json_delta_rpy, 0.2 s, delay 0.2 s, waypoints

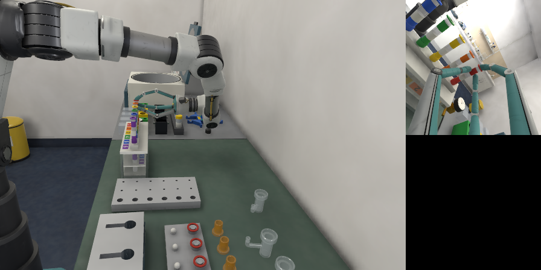R 365 -384 206, -1 100 -2, 88 2 48, 20, tips 0 -12 198, 18 12 201, -10 12 198. Base. Camera -670 -437 541, 89 -19 -40, -17 -98 8

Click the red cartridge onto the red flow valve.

{"arm": {"position": {"x": 0.7, "y": -0.1, "z": 4.0}, "rotation": {"roll": -0.4, "pitch": -0.2, "yaw": 0.1}, "grip": 0.17, "thumb": {"thumb_x": 0.0, "thumb_y": -8.8, "thumb_z": 1.2}, "index": {"index_x": 0.0, "index_y": -0.5, "index_z": -2.0}, "middle": {"middle_x": -8.0, "middle_y": 0.3, "middle_z": 1.0}}, "base": {"forward": -0.1, "left": 0.2, "turn_left": 0.0}}
